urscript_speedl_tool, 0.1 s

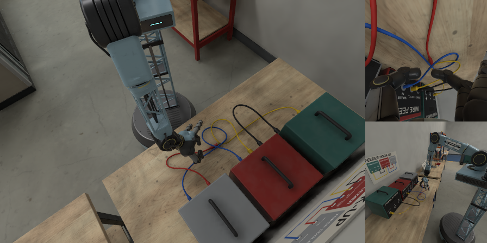R -21 999 376, 49 86 14, -11 -10 99, 21, tips 0 -23 158, 30 125 157, 0 21 160, -30 125 157. Base. Camera 1952, -10 88 47, 99 11 0

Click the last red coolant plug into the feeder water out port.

speedl(in_tool([0.004, 0.009, 0.034, -0.05, 0.01, -0.17]), a=5)
rq_move(220)
set_thumb([0.000, 0.000, 0.000])
set_index([0.000, 0.000, 0.000])
set_middle([0.000, 0.000, 0.000])
set_ring([0.000, 0.000, 0.000])
set_base([0.000, 0.000, 0.00])
